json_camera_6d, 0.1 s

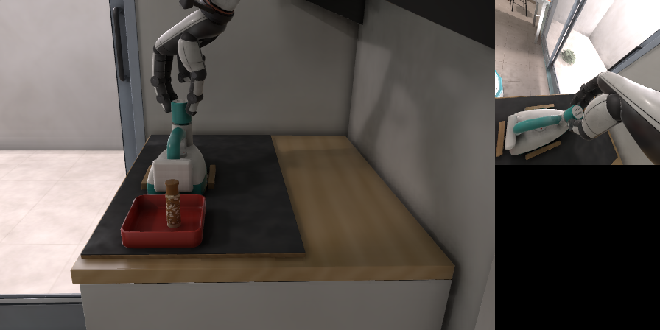R -137 -125 875, -2 93 36, -79 -23 56, 30, tips 21 40 176, 34 91 178, 8 91 177, -14 57 88, -30 56 79. Base. Camera 1157, 1 -93 -36
{"arm": {"position": [-0.137, -0.125, 0.875], "rotation": [-0.611, 0.277, -0.742, -0.792, -0.233, 0.565], "gripper": 0.030, "thumb": [0.021, 0.040, 0.176], "index": [0.034, 0.091, 0.178], "middle": [0.008, 0.091, 0.177], "ring": [-0.014, 0.057, 0.088], "little": [-0.030, 0.056, 0.079]}, "base": [0.000, 0.000, 0.000]}

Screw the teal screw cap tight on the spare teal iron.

{"arm": {"position": [-0.137, -0.126, 0.875], "rotation": [-0.799, 0.209, -0.564, -0.601, -0.298, 0.741], "gripper": 0.015, "thumb": [0.024, 0.071, 0.166], "index": [0.032, 0.075, 0.173], "middle": [0.008, 0.077, 0.172], "ring": [-0.014, 0.058, 0.084], "little": [-0.029, 0.057, 0.076]}, "base": [0.000, 0.000, 0.000]}
